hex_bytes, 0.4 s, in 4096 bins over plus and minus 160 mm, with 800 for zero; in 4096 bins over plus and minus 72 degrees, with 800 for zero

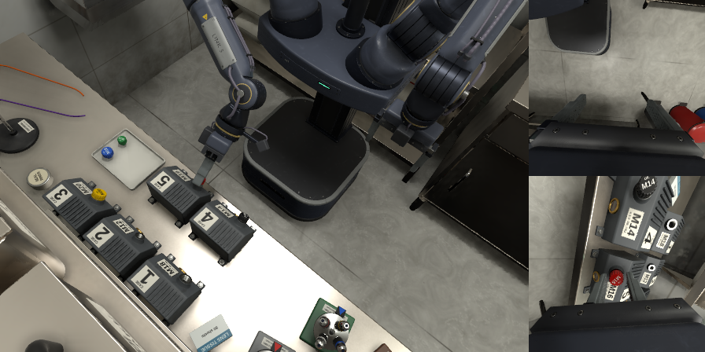R -86 762 419, -45 71 -54, -14 -66 -74, 35. L 350 676 459, 0 100 0, 77 0 -64, 110. Camera 840, 7 87 49, 100 -8 0

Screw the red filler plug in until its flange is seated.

8067FE7FD7FE7FF3CDAFA801801800800800800000
